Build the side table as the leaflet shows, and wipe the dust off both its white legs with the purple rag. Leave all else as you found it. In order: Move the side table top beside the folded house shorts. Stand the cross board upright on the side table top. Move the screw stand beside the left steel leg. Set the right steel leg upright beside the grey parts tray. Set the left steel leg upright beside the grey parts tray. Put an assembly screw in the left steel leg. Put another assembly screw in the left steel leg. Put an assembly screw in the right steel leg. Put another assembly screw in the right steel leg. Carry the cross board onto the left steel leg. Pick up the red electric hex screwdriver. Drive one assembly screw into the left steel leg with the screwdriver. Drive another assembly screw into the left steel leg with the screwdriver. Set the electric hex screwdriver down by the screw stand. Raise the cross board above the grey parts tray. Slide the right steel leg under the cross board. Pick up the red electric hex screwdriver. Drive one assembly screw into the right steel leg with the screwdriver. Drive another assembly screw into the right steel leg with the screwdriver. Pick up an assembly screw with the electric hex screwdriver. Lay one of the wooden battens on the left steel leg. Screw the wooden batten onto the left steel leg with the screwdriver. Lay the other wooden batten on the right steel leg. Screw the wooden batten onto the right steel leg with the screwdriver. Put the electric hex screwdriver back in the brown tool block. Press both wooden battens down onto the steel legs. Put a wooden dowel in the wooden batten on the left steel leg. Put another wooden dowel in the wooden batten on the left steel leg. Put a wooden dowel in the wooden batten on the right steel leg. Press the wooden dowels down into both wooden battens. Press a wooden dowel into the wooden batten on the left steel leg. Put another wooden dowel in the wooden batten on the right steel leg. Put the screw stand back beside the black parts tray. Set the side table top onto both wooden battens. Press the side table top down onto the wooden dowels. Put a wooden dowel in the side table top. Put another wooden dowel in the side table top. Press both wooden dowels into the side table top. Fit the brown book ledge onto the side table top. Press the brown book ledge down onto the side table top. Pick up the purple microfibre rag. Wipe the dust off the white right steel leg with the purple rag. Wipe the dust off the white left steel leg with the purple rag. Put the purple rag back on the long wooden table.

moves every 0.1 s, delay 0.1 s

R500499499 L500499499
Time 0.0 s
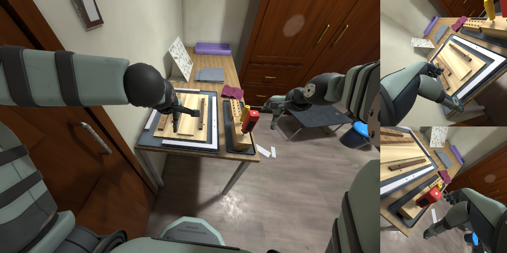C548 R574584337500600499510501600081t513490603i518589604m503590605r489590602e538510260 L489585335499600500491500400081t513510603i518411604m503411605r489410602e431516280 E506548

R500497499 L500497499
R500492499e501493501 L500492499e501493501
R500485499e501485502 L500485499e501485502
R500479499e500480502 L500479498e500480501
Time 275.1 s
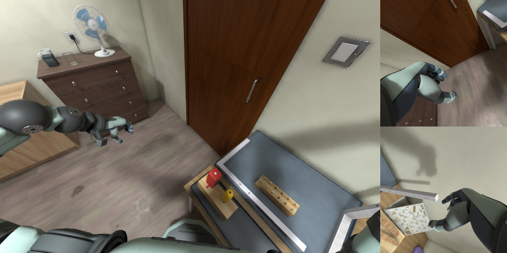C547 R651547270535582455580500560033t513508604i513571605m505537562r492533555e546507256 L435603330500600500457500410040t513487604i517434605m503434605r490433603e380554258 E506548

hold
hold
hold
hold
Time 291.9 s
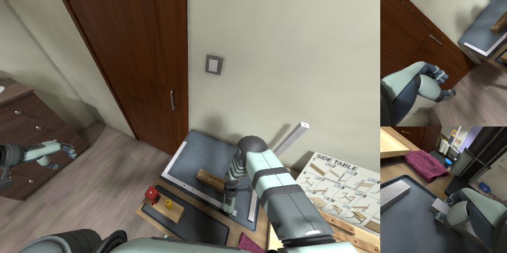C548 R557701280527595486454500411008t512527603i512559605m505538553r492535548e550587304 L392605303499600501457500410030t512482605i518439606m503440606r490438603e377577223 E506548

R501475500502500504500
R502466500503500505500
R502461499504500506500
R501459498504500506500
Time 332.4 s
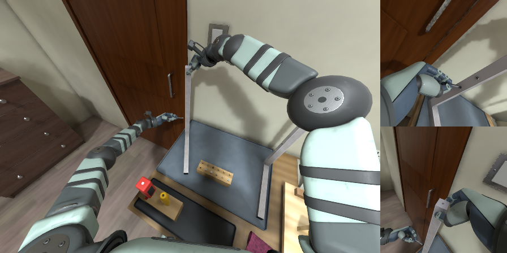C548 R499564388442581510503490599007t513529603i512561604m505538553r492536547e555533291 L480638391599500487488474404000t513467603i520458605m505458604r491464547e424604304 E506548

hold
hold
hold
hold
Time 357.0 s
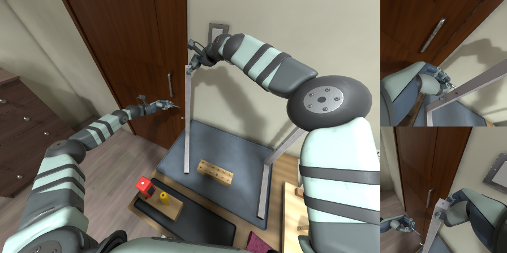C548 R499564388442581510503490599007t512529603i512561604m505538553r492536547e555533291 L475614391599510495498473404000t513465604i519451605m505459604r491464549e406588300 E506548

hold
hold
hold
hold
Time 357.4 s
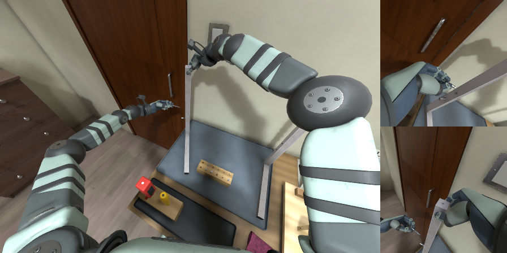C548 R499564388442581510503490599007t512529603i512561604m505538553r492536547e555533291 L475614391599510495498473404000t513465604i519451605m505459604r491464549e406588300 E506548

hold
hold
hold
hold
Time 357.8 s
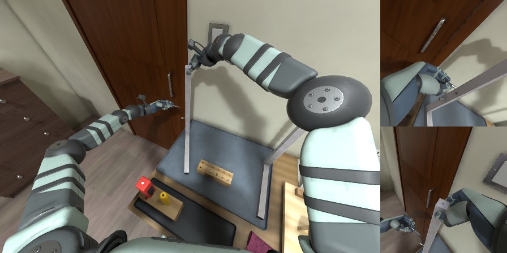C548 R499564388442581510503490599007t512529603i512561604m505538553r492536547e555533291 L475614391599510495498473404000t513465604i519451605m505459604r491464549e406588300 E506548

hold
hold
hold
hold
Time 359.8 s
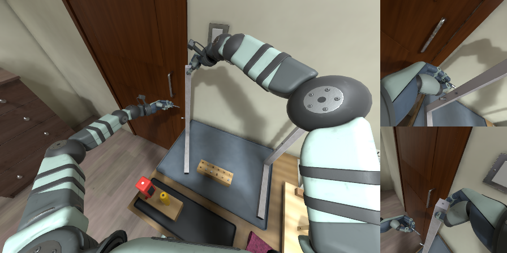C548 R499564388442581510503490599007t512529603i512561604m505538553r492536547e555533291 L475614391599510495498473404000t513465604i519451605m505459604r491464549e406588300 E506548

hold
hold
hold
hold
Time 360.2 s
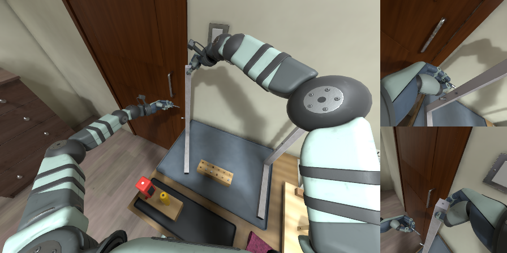C548 R499564388442581510503490599007t512529603i512561604m505538553r492536547e555533291 L475614391599510495498473404000t513465604i519451605m505459604r491464549e406588300 E506548

hold
hold
hold
hold
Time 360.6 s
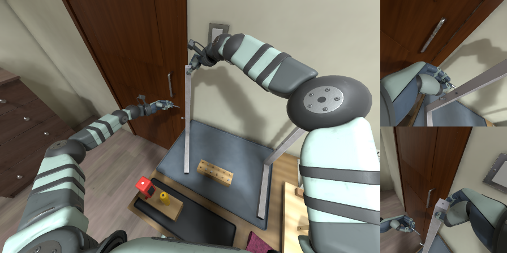C548 R499564388442581510503490599007t512529603i512561604m505538553r492536547e555533291 L475614391599510495498473404000t513465604i519451605m505459604r491464549e406588300 E506548

hold
hold
hold
hold
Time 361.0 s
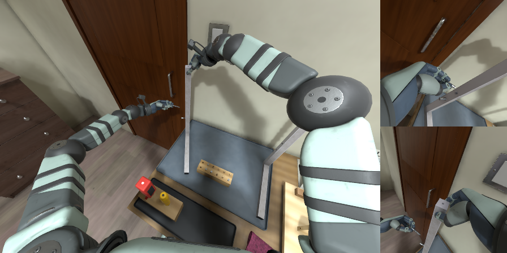C548 R499564388442581510503490599007t512529603i512561604m505538553r492536547e555533291 L475614391599510495498473404000t513465604i519451605m505459604r491464549e406588300 E506548

hold
hold
L504508497500499494500
L508518496500498487500
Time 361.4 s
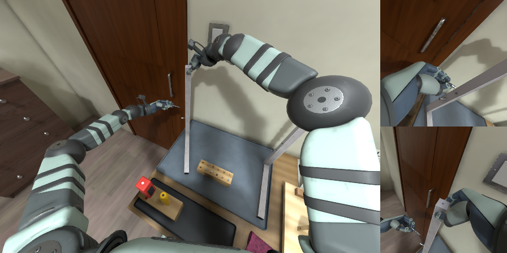C548 R499564388442581510503490599007t512529603i512561604m505538553r492536547e555533291 L475614391600508496498473404000t513465604i519451605m505459604r491464549e407590300 E506548

L509523496500497484500
L510521496501497485500
L510514496501498490500
L510506497500499495500
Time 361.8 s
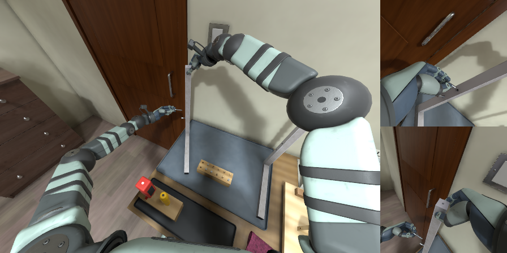C548 R499564388442581510503490599007t512529603i512561604m505538553r492536547e555533291 L479623389599487499496474404000t513465604i519451605m505459604r491464549e411603298 E506548

L507501499
hold
hold
hold
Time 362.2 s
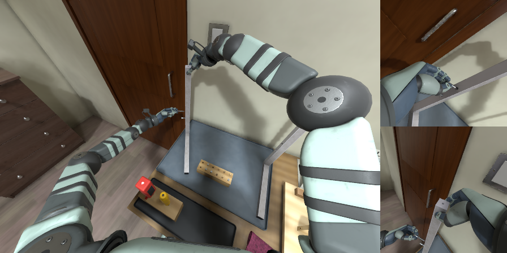C548 R499564388442581510503490599007t512529603i512561604m505538553r492536547e555533291 L481623389599484500496474404000t513465604i519451605m505459604r491464549e412604299 E506548

hold
hold
hold
hold
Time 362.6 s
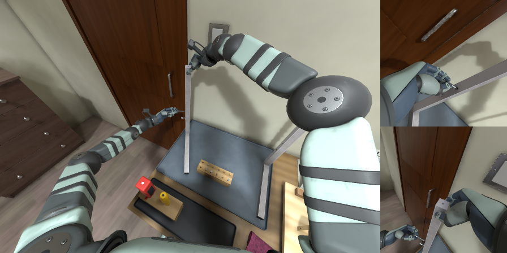C548 R499564388442581510503490599007t512529603i512561604m505538553r492536547e555533291 L481623389599484500496474404000t513465604i519451605m505459604r491464549e412604299 E506548

hold
hold
hold
hold
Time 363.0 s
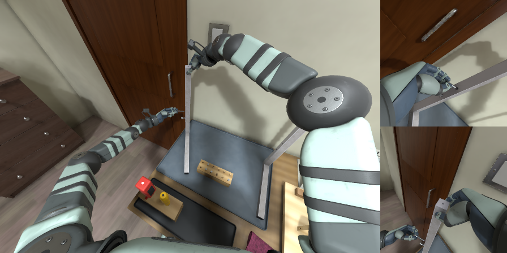C548 R499564388442581510503490599007t512529603i512561604m505538553r492536547e555533291 L481623389599484500496474404000t513465604i519451605m505459604r491464549e412604299 E506548

hold
hold
hold
hold
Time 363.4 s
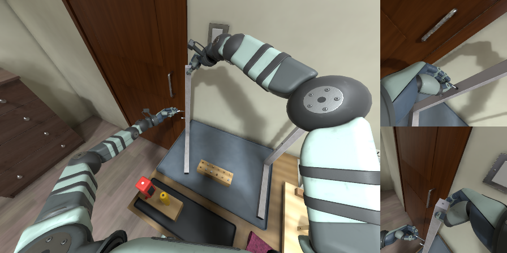C548 R499564388442581510503490599007t512529603i512561604m505538553r492536547e555533291 L481623389599484500496474404000t513465604i519451605m505459604r491464549e412604299 E506548

hold
hold
hold
hold
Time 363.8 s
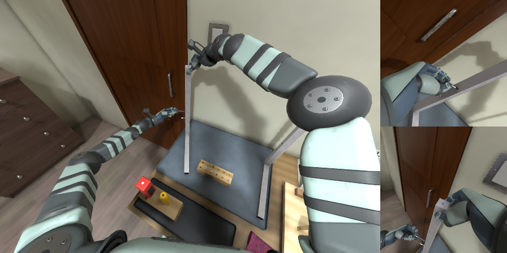C548 R499564388442581510503490599007t512529603i512561604m505538553r492536547e555533291 L481623389599484500496474404000t513465604i519451605m505459604r491464549e412604299 E506548

hold
hold
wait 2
L502500499500500499500
L503500499500500498500
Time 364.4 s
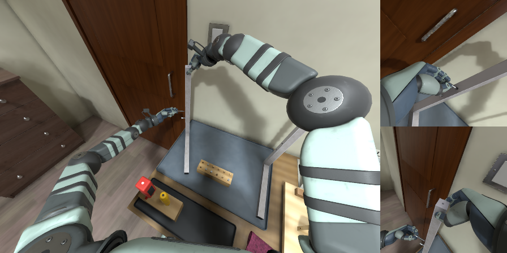C548 R499564388442581510503490599007t512529603i512561604m505538553r492536547e555533291 L481623389599484500496474404000t513465604i519451605m505459604r491464549e412604299 E506548

L504500499
L505499499500501499500
L506499499
L507499499
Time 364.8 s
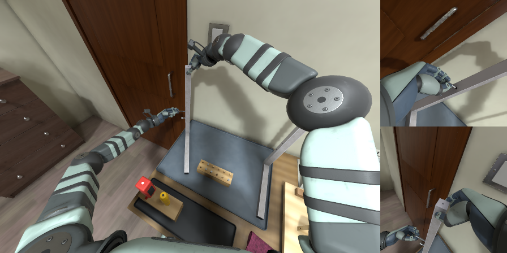C548 R499564388442581510503490599007t512529603i512561604m505538553r492536547e555533291 L483624389598482499494474404000t513465604i519451605m505459604r491464549e414605299 E506548

L508499499
L509499499
L510500499
L510500499
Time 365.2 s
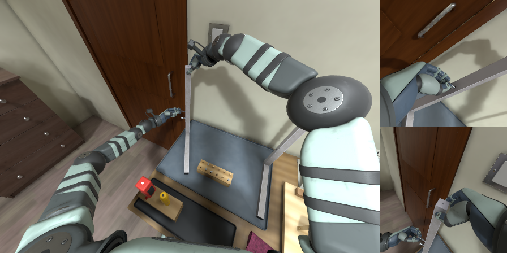C548 R499564388442581510503490599007t512529603i512561604m505538553r492536547e555533291 L486624389598482499495474404000t513465604i519451605m505459604r491464549e415605300 E506548

L510499499
L509499499
L506499499
L504499499
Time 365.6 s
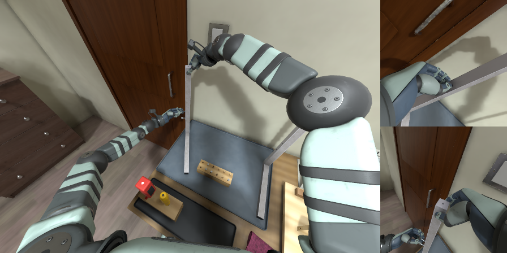C548 R499564388442581510503490599007t512529603i512561604m505538553r492536547e555533291 L489624389598482499495474404000t513465604i519451605m505459604r491464549e416605300 E506548

hold
Lt500495498
Lt500494497r500500499
Lt500493497i500503499m500502499
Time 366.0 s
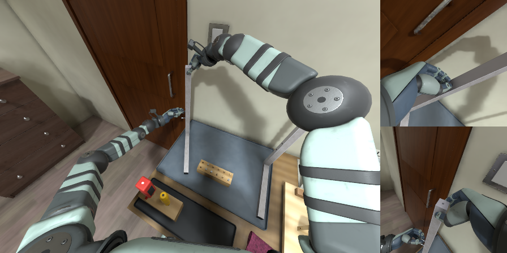C548 R499564388442581510504490599007t512529603i512561604m505538553r492536547e555533291 L490624389598482499495474404000t513465604i519451604m505459604r491464549e417605301 E506548

Lr500500498
hold
L501500499t500495499
Lt500498500i500501500m500501500r500500501
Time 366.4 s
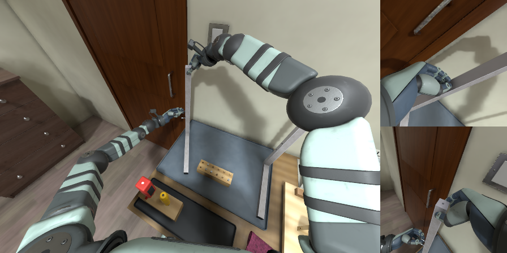C548 R499564388442581510504490599007t512529603i512561604m505538553r492536547e555533291 L490624389598482499495474404000t514465604i520452604m505460604r492464547e417605301 E506548

Lt500501500i500499500m500499500
hold
Lt500501499i500499500m500498500
Li500498500m500498500
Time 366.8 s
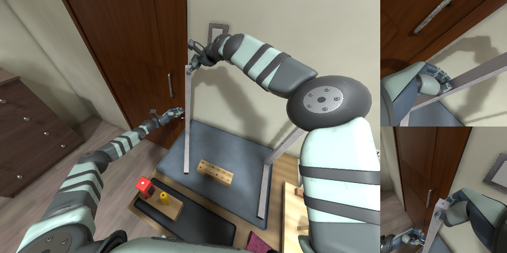C548 R499564388442581510504490599007t512529603i512561604m505538553r492536547e555533291 L490624389598482499495474404000t514466604i520451604m505459604r491464548e417605301 E506548

L501499499t500503500i500496500m500496500
Lt499509501i500492501m500489501r500501502
Rt504533481 Lt499512501i500489501m500483501r500501504
Lm500487501r500501505
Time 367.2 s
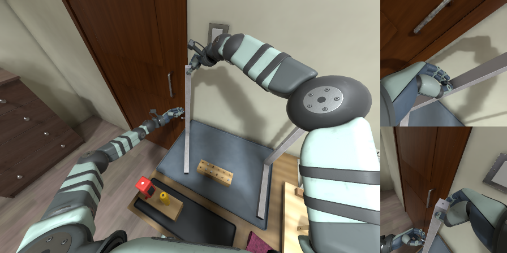C548 R499564388442581510503490599007t512529603i512561604m505538553r492536547e555533291 L490624389598482499495474404016t513474604i520443605m505448605r492465550e417605301 E506548

Lt500506500i500496500r500501504
Li499500500r500501503
Li500502500
Li500502500r500500501
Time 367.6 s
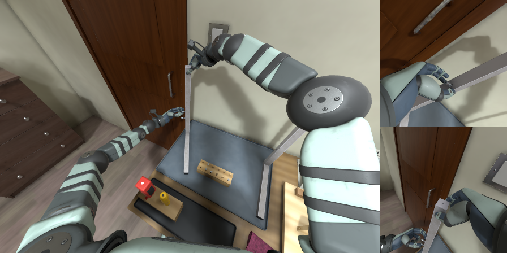C548 R499564388442581510503490599007t513529603i512561604m505538553r492536547e555533291 L490624389598482499495474404026t513479604i520439605m505442605r492466555e417605301 E506548

Li500502500
hold
L499499499i500501500
L489499499
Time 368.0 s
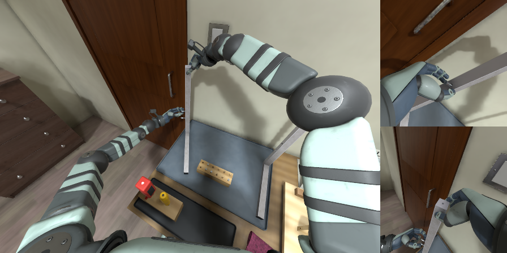C548 R499564388442581510503490599007t513529603i512561604m505538553r492536547e555533291 L490624389598482499495474404026t513480604i520441605m505442605r492466555e416605301 E506548

L478499499
L472499499
L474498498
L484498498
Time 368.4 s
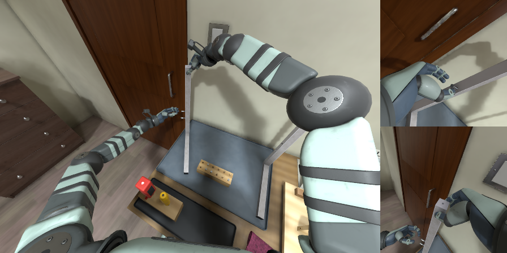C548 R499564388442581510503490599007t513529603i512561604m505538553r492536547e555533291 L479624389598482499495474404026t513480604i520441605m505442605r492466555e412604298 E506548

hold
L501499499
hold
hold
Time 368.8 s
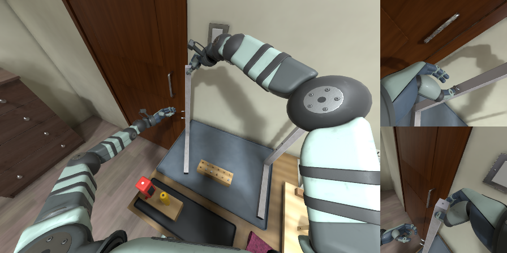C548 R499564388442581510503490599007t513529603i512561604m505538553r492536547e555533291 L477623389598482499495474404026t513480604i520441605m505442605r492466555e411604298 E506548

hold
hold
hold
hold
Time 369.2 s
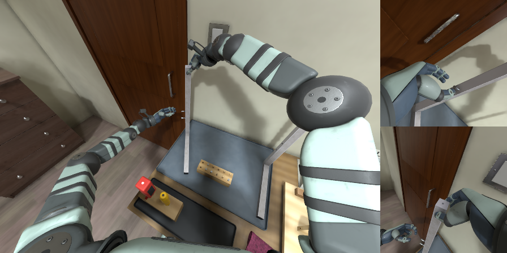C548 R499564388442581510503490599007t513529603i512561604m505538553r492536547e555533291 L477623389598482499495474404026t513480604i520441605m505442605r492466555e411604298 E506548

hold
hold
hold
hold
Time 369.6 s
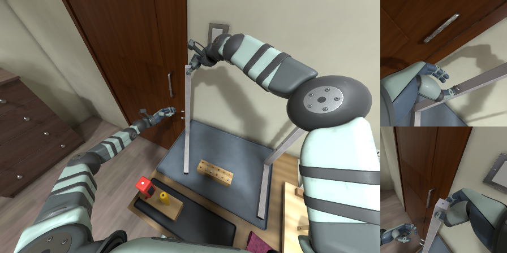C548 R499564388442581510503490599007t513529603i512561604m505538553r492536547e555533291 L477623389598482499495474404026t513480604i520441605m505442605r492466555e411604298 E506548

hold
hold
hold
hold
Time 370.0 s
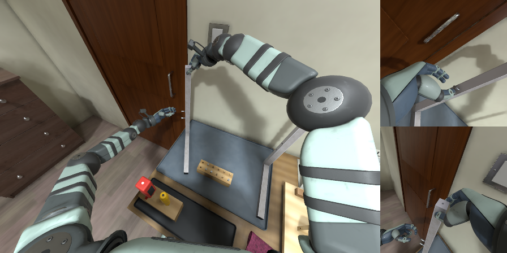C548 R499564388442581510503490599007t513529603i512561604m505538553r492536547e555533291 L477623389598482499495474404026t513480604i520441605m505442605r492466555e411604298 E506548

hold
hold
hold
hold
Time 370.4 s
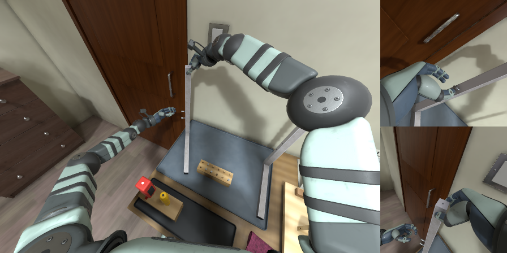C548 R499564388442581510503490599007t513529603i512561604m505538553r492536547e555533291 L477623389598482499495474404026t513480604i520441605m505442605r492466555e411604298 E506548

hold
hold
hold
hold
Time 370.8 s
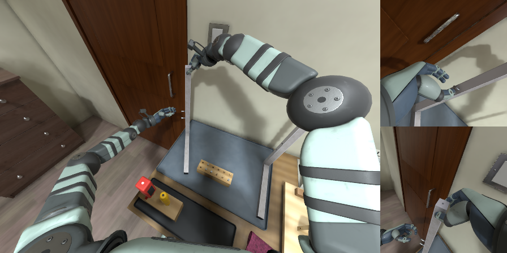C548 R499564388442581510503490599007t513529603i512561604m505538553r492536547e555533291 L477623389598482499495474404026t513480604i520441605m505442605r492466555e411604298 E506548

hold
hold
hold
hold
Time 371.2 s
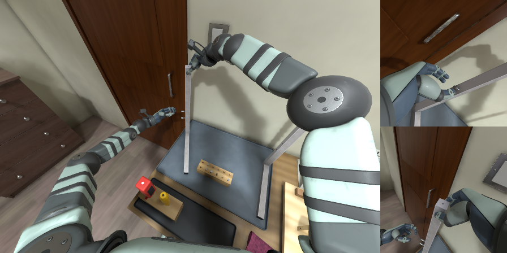C548 R499564388442581510503490599007t513529603i512561604m505538553r492536547e555533291 L477623389598482499495474404026t513480604i520441605m505442605r492466555e411604298 E506548

hold
hold
hold
hold
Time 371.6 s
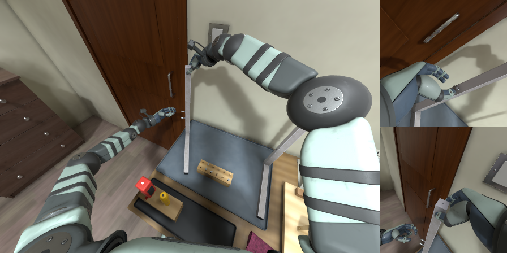C548 R499564388442581510503490599007t513529603i512561604m505538553r492536547e555533291 L477623389598482499495474404026t513480604i520441605m505442605r492466555e411604298 E506548

hold
hold
hold
hold
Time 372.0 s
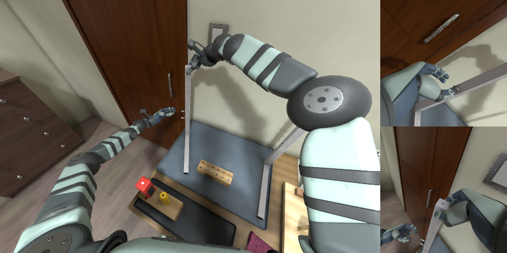C548 R499564388442581510503490599007t513529603i512561604m505538553r492536547e555533291 L477623389598482499495474404026t513480604i520441605m505442605r492466555e411604298 E506548

Rt502533481
hold
hold
hold
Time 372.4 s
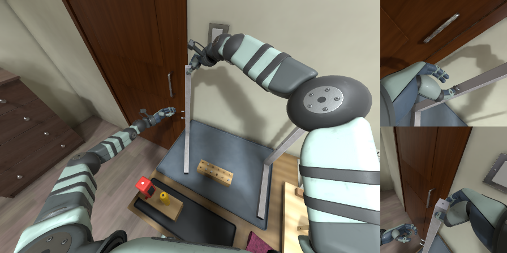C548 R499564388442581510503490599007t512529603i512561604m505538553r492536547e555533291 L477623389598482499495474404026t513480604i520441605m505442605r492466555e411604298 E506548

hold
hold
hold
hold
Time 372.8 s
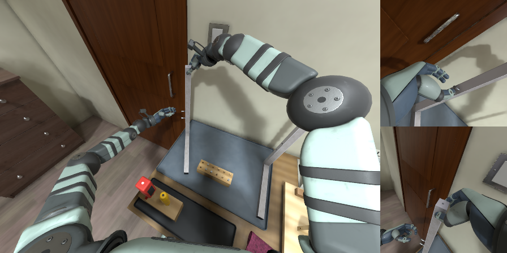C548 R499564388442581510503490599007t512529603i512561604m505538553r492536547e555533291 L477623389598482499495474404026t513480604i520441605m505442605r492466555e411604298 E506548

hold
hold
hold
hold
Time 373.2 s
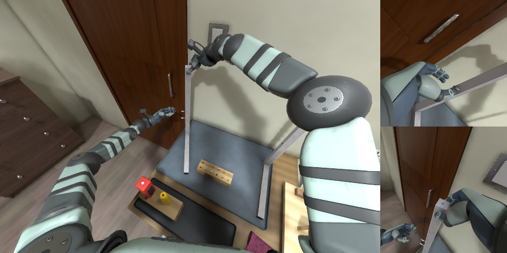C548 R499564388442581510503490599007t512529603i512561604m505538553r492536547e555533291 L477623389598482499495474404026t513480604i520441605m505442605r492466555e411604298 E506548

hold
hold
hold
hold
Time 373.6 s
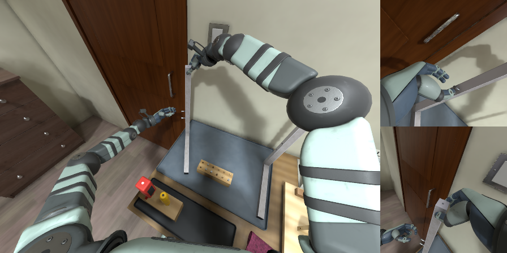C548 R499564388442581510503490599007t512529603i512561604m505538553r492536547e555533291 L477623389598482499495474404026t513480604i520441605m505442605r492466555e411604298 E506548

hold
hold
hold
hold
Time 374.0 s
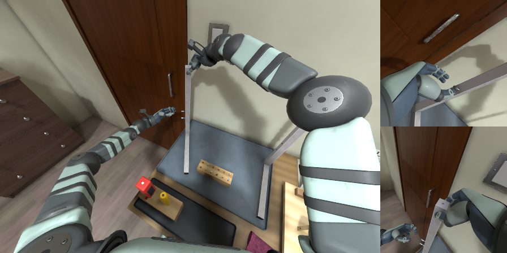C548 R499564388442581510503490599007t512529603i512561604m505538553r492536547e555533291 L477623389598482499495474404026t513480604i520441605m505442605r492466555e411604298 E506548

hold
R501501499500501500500 L499499499
R500501499500502500500 L496499499
R499501499500504500500 L490498497
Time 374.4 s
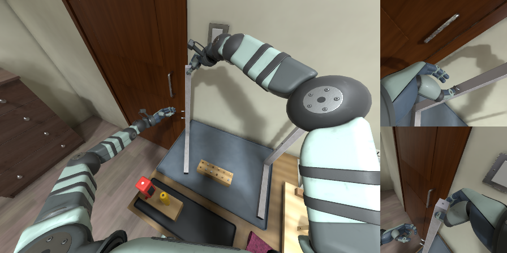C548 R499564388442581511505490599007t512529603i512561604m505538553r492536547e554533291 L476623389598482499494474404026t513480604i520441605m505442605r492466555e411604298 E506548

R499501499501506500500 L486496494
R499501498501507500500 L485491489
R499501498500508499500 L487488485
R498501499500508499500 L489486483
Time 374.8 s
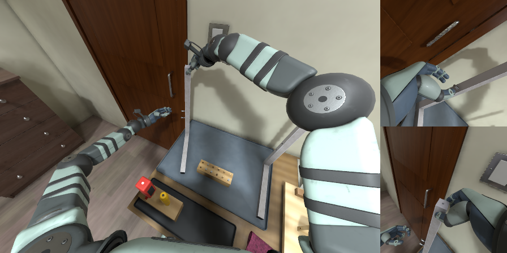C548 R498564388444581517515490598007t512529603i512561604m505538553r492536547e552531290 L470620385598482500495474404026t513480604i520441605m505442605r492466555e404601294 E506548

R498501499500508500500 L490486482
R499501499500509500500 L489485482
R499501499500509500500 L490485482e483494484
R499501499500509500500 L490485482
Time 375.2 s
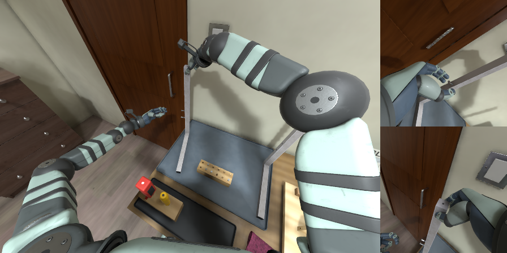C548 R498564389446581522525490596007t511529603i512561604m505538553r492536547e549531289 L466615379598482500495474404026t513480604i520441605m505442605r492466555e397598289 E506548

R498501499501508499500 L490485481
R498501499501508499500 L490485481
R498501499500509500500 L490486482
R498501499500509500500 L489485482
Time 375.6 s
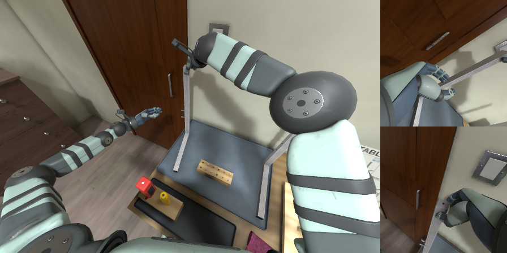C548 R497564389450582529538490592007t510530602i512561604m505538553r492536547e543531288 L460608370598482500495474404026t513480604i520441605m505442605r492466555e389593280 E506548

R498501499500508499500 L490485482
R499501499501508499500t507532482 L491486483
R499502499501508500500 L492488485
L494491489
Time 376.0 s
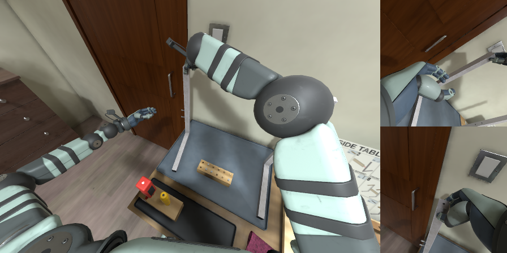C548 R496564389455582534548490587007t509530602i513562605m505538553r492536547e537532287 L456602363598482500495474404026t513480604i520441605m505442605r492466555e384589273 E506548

R500501499501503500500 L497495494
hold
L501499499
hold
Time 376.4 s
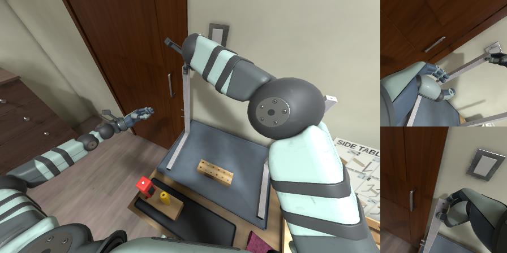C548 R496564389455582536550490586007t510530602i512562604m505538553r492536547e536532287 L455601362598482499495474404026t513480604i520441605m505442605r492466555e383588271 E506548

R500501499
hold
hold
R501501499500500500500
